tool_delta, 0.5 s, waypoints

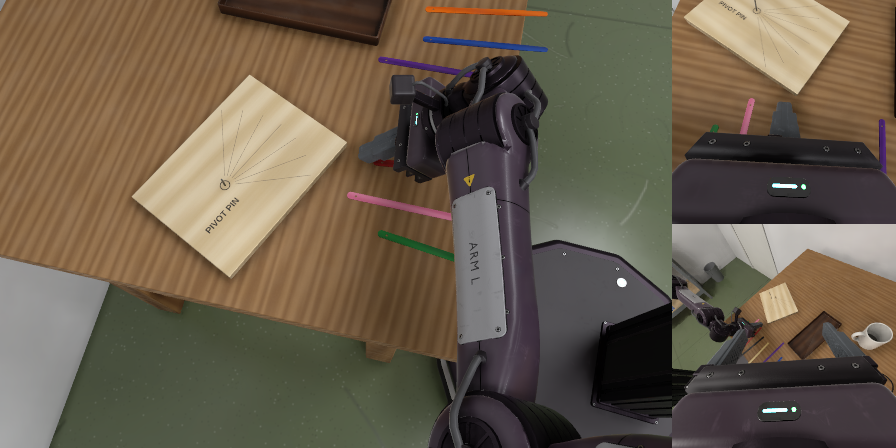R 84 309 642, -58 59 -56, -60 16 79, 110. L 12 665 332, -66 74 8, 13 1 99, 0. Camera 693, -5 94 33, 100 5 0

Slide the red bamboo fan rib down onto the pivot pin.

R500500500500500500500 L483502503500502500500
